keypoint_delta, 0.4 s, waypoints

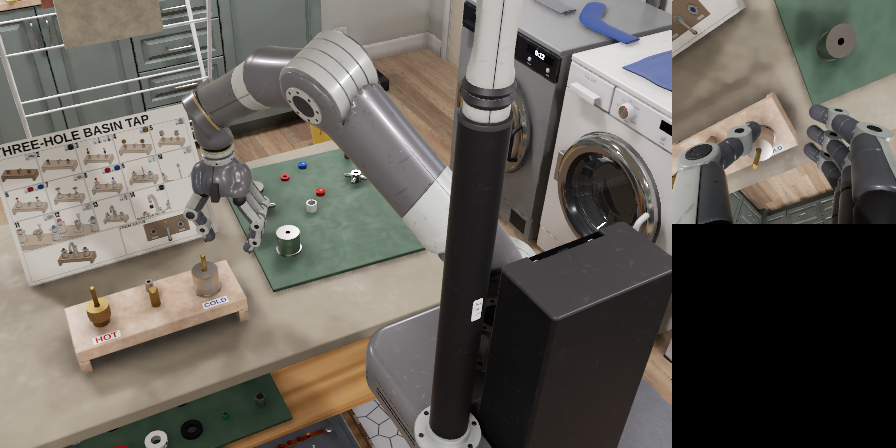R -225 900 1144, 1 100 0, 100 -1 -9, 62, tips 0 -43 176, 30 41 178, 0 42 178, -30 41 178. Base. Camera 1054, -1 61 79, 100 2 0

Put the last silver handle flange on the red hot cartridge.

R600542616492499500501501499t500500500i500500500m500500499r500500500 B500500500
